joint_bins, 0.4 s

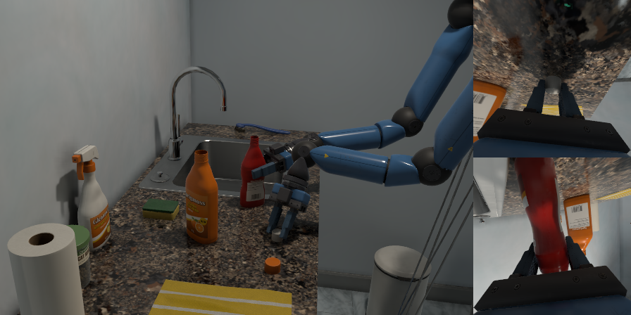R joints -19 16 68 68 -19 -71, 683 58 119, 79 58 -21, -59 80 0, 52. L joints -10 15 78 -33 -84 75, 581 250 30, 25 51 -82, -90 44 0, 29. Torso joints 817. Camera 516 1328 681, 15 -91 -38, -98 -17 2

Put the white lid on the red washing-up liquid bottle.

128 128 128 128 128 128 115 119 135 163 127 90 111 4 128
